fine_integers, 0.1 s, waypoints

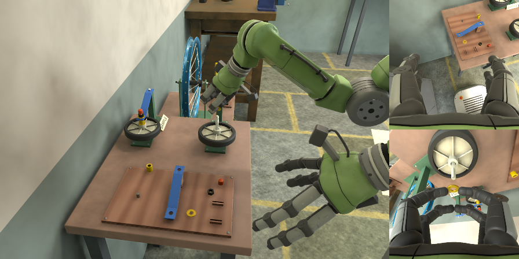R 499 -271 903, 44 -23 -87, 47 88 0, 16, tips 18 -17 131, 18 15 131, -18 7 129, -18 -8 129. L 341 134 957, 69 -17 -70, -28 -96 -5, 126, tips 18 74 147, 18 -74 147, -18 -74 147, -18 74 147. Base. Camera 420 490 1333, 14 -82 -56, -99 -17 -1
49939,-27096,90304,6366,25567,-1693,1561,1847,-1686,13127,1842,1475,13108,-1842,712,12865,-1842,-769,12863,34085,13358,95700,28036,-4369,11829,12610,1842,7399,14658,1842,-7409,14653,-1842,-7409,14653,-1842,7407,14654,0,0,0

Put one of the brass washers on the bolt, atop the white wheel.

49877,-26900,88565,6367,25578,-1696,111,1847,-1277,12921,1842,877,12804,-1842,697,12862,-1842,-752,12858,34080,13363,95697,28033,-4369,11836,12610,1842,7402,14656,1842,-7410,14652,-1842,-7410,14652,-1842,7410,14652,15,30,0
